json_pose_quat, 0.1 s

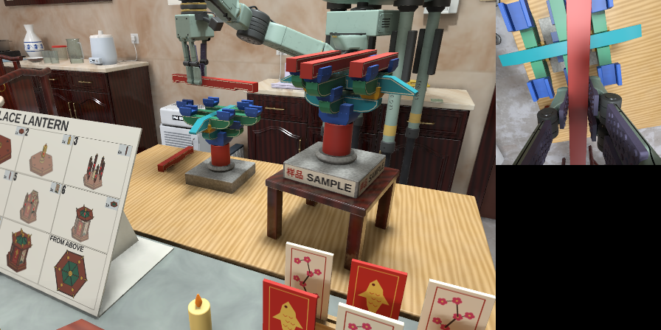R 822 -61 290, 0 0 -100, 99 17 0, 19. Base. Camera 1338 696 421, -62 -68 -39, -74 68 -2
{"arm": {"position": [0.822, -0.061, 0.290], "rotation": [0.001, -0.644, -0.765, -0.001], "gripper": 0.019}, "base": [0.000, 0.000, 0.000]}

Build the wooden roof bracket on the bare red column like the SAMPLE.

{"arm": {"position": [0.816, -0.059, 0.276], "rotation": [0.001, -0.600, -0.800, 0.000], "gripper": 0.010}}
